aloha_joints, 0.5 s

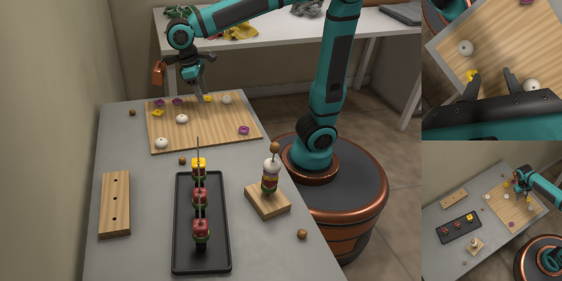R joints -16 -3 112 7 88 19, 521 158 67, -31 4 -95, 9 100 1, 50. Camera 397 1142 660, 8 -78 -63, -100 -9 0
[-0.276, -0.053, 1.953, 0.118, 1.533, 0.339, 0.46]

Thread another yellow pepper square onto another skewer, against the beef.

[-0.177, -0.070, 1.991, 0.084, 1.523, 0.252, 0.46]
